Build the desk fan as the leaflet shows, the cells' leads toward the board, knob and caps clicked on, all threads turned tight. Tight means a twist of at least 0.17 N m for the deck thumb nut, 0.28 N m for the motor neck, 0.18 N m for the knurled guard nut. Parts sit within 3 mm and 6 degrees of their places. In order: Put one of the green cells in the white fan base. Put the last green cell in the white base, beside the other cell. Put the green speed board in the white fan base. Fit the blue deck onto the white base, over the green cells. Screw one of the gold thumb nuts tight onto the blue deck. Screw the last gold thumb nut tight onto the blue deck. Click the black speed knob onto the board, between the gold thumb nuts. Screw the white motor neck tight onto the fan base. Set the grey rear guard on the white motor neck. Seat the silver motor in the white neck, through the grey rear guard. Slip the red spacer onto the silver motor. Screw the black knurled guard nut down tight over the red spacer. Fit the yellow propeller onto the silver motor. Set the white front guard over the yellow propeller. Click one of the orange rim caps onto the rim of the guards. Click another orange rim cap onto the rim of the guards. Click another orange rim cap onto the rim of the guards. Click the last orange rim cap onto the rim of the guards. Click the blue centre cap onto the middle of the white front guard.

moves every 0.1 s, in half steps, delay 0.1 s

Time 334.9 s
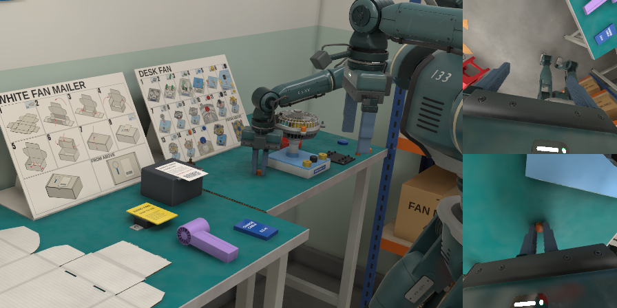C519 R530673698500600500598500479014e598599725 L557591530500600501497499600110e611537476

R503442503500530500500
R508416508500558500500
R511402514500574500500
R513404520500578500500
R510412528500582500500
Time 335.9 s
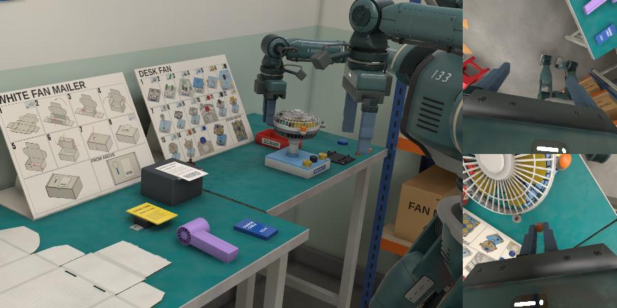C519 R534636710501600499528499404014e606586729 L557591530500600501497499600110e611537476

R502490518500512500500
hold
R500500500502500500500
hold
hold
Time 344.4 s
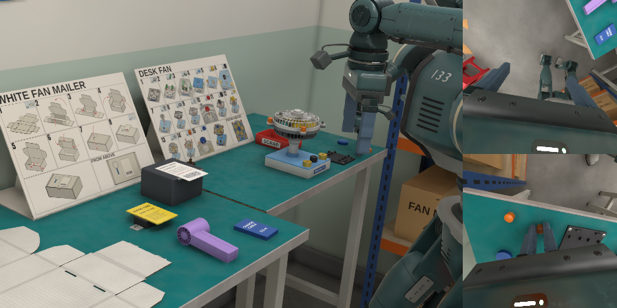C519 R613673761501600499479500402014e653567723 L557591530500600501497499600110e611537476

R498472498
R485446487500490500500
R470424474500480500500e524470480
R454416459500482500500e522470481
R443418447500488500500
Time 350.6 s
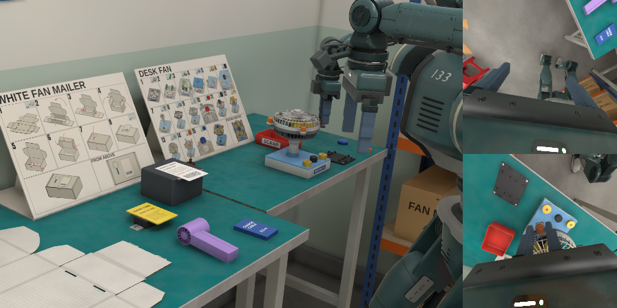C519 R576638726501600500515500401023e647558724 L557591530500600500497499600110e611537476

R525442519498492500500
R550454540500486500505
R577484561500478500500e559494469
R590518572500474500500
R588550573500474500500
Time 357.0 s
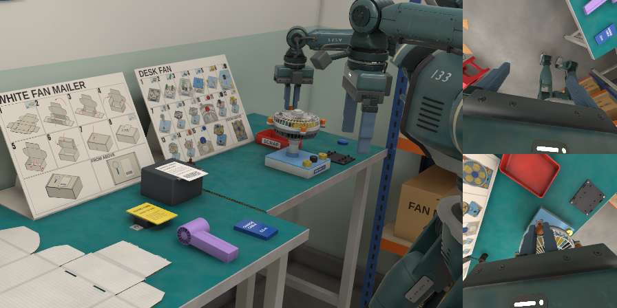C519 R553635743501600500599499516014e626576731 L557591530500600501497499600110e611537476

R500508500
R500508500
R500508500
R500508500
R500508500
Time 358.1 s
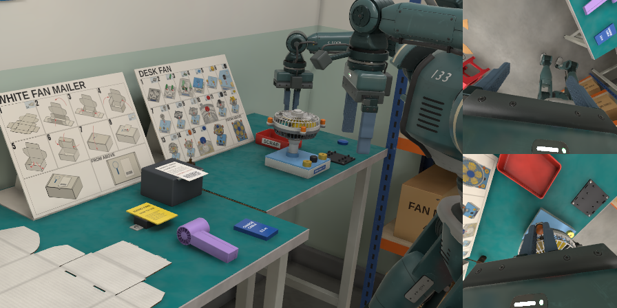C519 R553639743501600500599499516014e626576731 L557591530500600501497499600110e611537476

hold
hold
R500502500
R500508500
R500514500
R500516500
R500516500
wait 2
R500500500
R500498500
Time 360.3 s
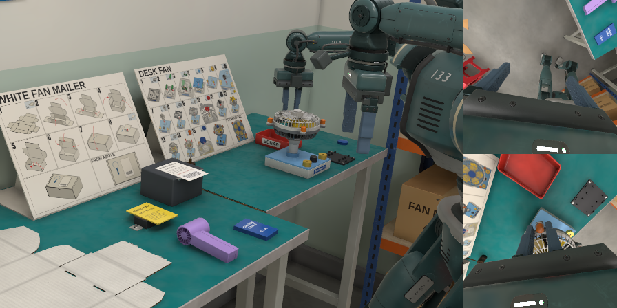C519 R552637744501600500599499516023e626576731 L557591530500600500497500600110e611537476

R520448516500506500500
R543462536500506500527
R568486557500506500500
R585512567500508500500
R587528571500508500500
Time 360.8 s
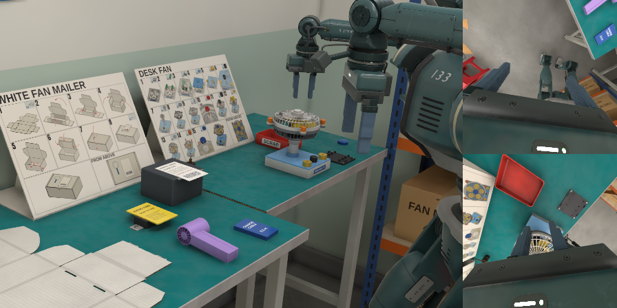C519 R564628753501600500599499511040e633573730 L557591530500600501497499600110e611537476

R583542570500508500500e544492488
R578558565500508500500e529502493
R571570560500508500500
R566576559500508500500
R566578557500508500500
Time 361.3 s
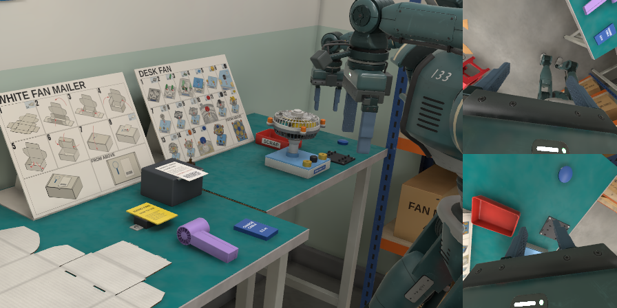C519 R585643771501600499600499503050e643570727 L557591530500600501497499600110e611537476

R566576557500508500500
R561570554502508502500
R554564547502506500500
R543552538502504500500
R528536526
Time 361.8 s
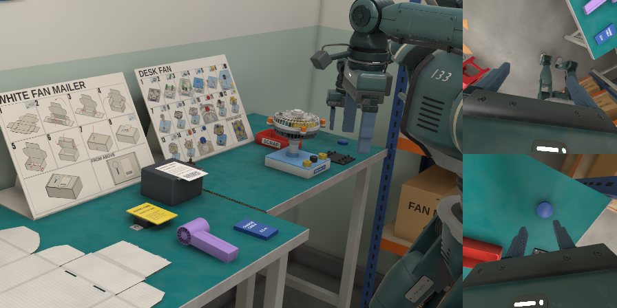C519 R601663786500600499600500496050e639575729 L557591530500600501497499600110e611537476

R516520517
hold
hold
R500500500
hold
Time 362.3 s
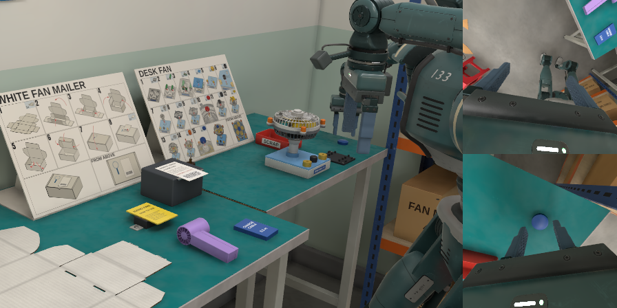C519 R604666789500600500600500496050e636578729 L557591530500600501497499600110e611537476

hold
R500516498
R500532500
R500536500
R500528502
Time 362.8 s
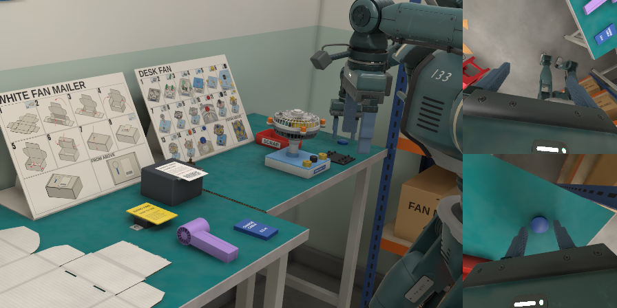C519 R605671789500600500600500496050e634579730 L557591530500600501497499600110e611537476

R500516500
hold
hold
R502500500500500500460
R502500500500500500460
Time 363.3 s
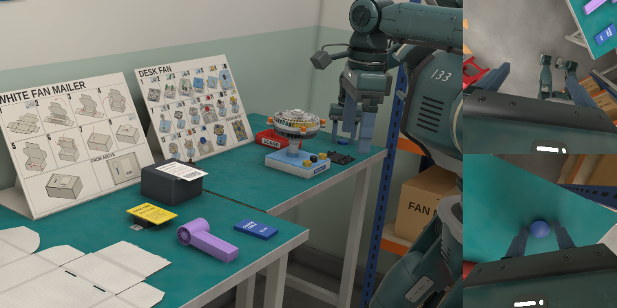C519 R604674789500600500600500496050e632580730 L557591530500600501497499600110e611537476

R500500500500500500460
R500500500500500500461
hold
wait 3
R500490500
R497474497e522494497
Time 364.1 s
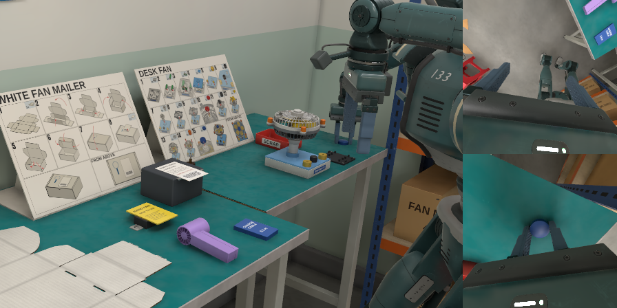C519 R605674788500600500600500496035e632580730 L557591530500600501497499600110e611537476

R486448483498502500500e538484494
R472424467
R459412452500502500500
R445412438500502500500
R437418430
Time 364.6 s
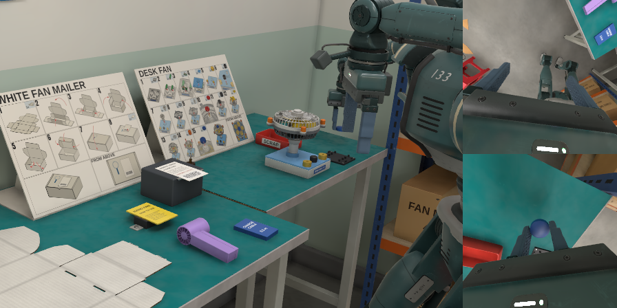C519 R599658782500600500600500495035e642573728 L557591530500600500497500600110e611537476

R434424425498502500500e517480492
R431432419498504500500e507490496
R426440416
R426448414500502500500
R425452410498504500500
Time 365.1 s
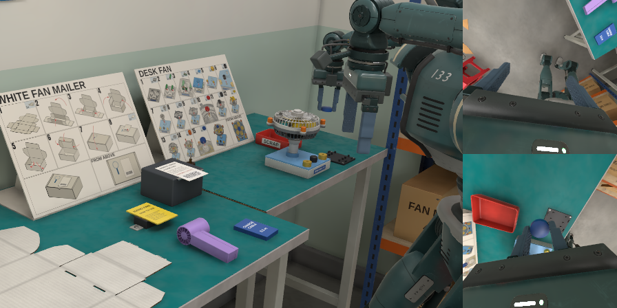C519 R579636759500600500600500493035e645567726 L557591530500600500497500600110e611537476

R428456407
R432462407498502500500
R435474412500502500500e458524513
R444488422
R456500442498502500500
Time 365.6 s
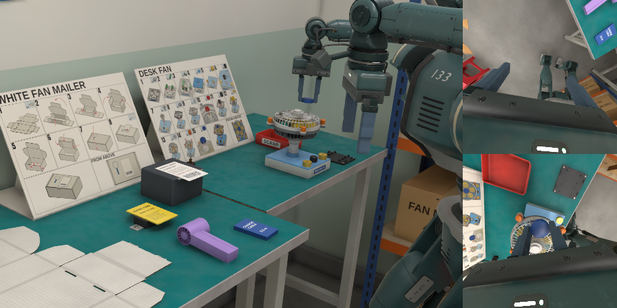C519 R562627736500600500600500490035e637570729 L557591529500600500497500600110e611537476

R471506461
R485504481
hold
hold
hold
R500502498
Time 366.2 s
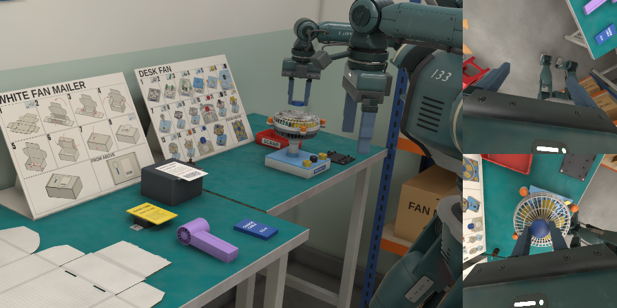C519 R556627727500600499599500489034e631573730 L557591530500600501497499600110e611537476

R499504494
R500504492
R500502492
R500502492
R500502492
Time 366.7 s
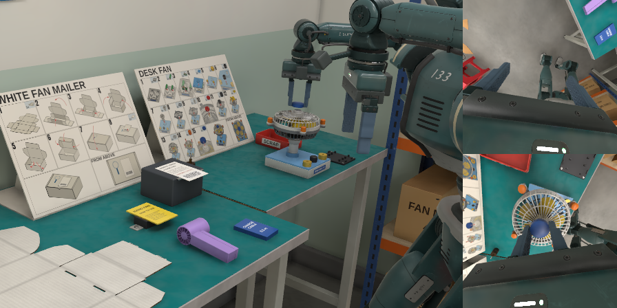C519 R555628725500600499599500489034e631573730 L557591530500600501497499600110e611537476

R500502492
R500502492
R501506496
R500508498502500500500
R500510500
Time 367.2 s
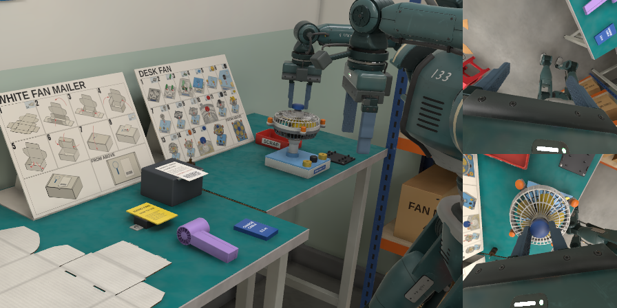C519 R556629723500600499599500489034e631573730 L557591530500600501497499600110e611537476

R500510500
R500508500
R500506500
R500506500
R500506500
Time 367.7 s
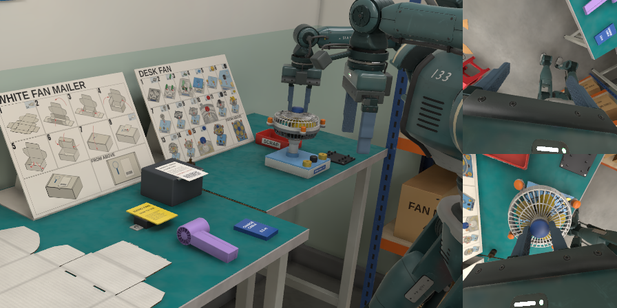C519 R556631723500600500599500489034e631573730 L557591530500600501497499600110e611537476

R500508500
R500500500
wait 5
R500502500
R500508500
R500514500
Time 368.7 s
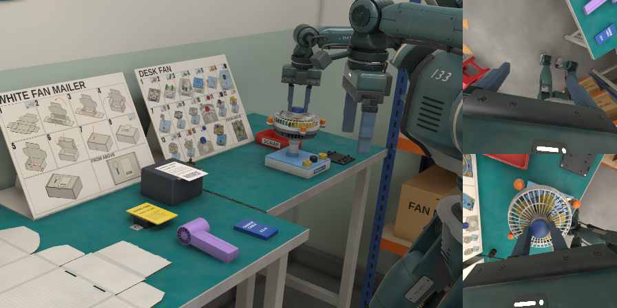C519 R556631723500600500599500489034e631573730 L557591530500600501497499600110e611537476

R500516500
hold
hold
R498500502
R500498500
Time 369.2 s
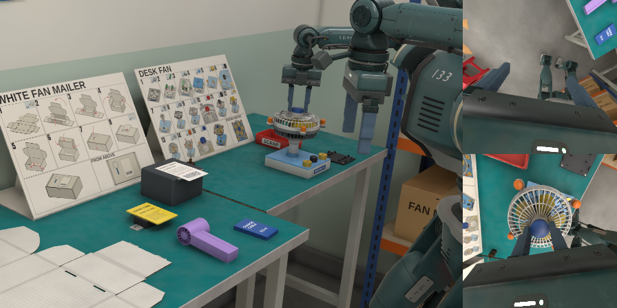C519 R556631723500600500599500489034e630573730 L557591529500600501497499600110e611537476

hold
hold
hold
R500498500500500500511
hold
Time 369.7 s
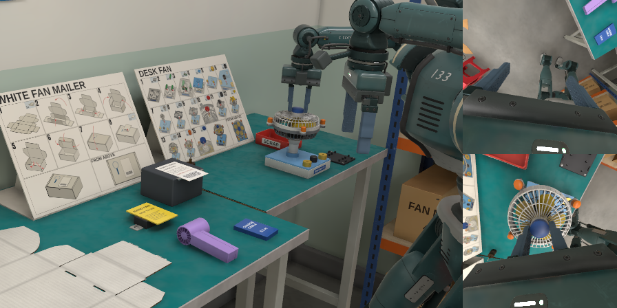C519 R556631723500600500599500489040e630573730 L557591530500600501496499600110e611537476

hold
hold
R500494500
R500482500
R507462492
R518438480
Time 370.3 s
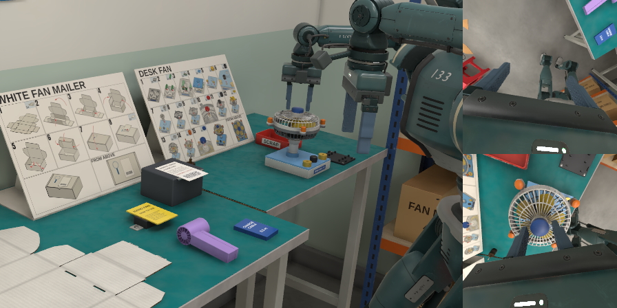C519 R556629723500600500599500489045e631573730 L557591530500600501497499600110e611537476

R530430469
R538438459
R538452461
R528468471
R516482482
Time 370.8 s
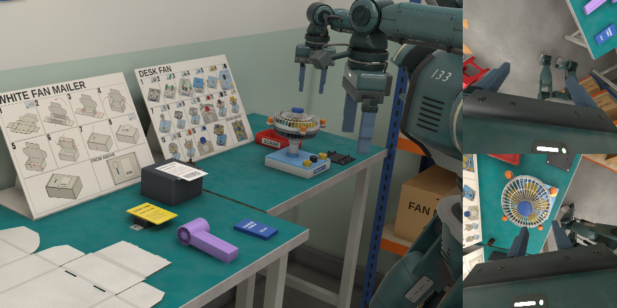C519 R564613715500600500599500489045e637570729 L557591530500600501497499600110e611537476

hold
hold
hold
hold
hold
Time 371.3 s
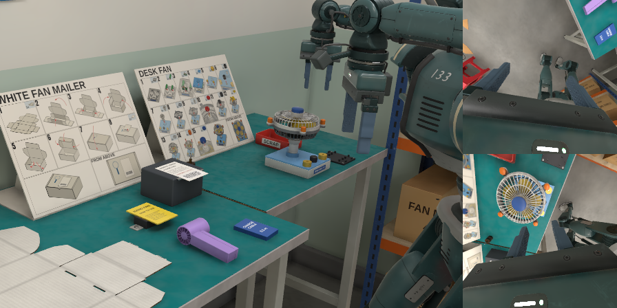C519 R566611713500600500599500489045e638570728 L557591530500600500497500600110e611537476

hold
hold
hold
hold
hold
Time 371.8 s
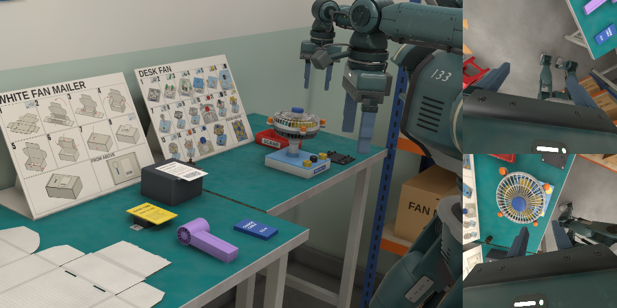C519 R566611713500600500599500489045e638570728 L557591530500600501497499600110e611537476

done
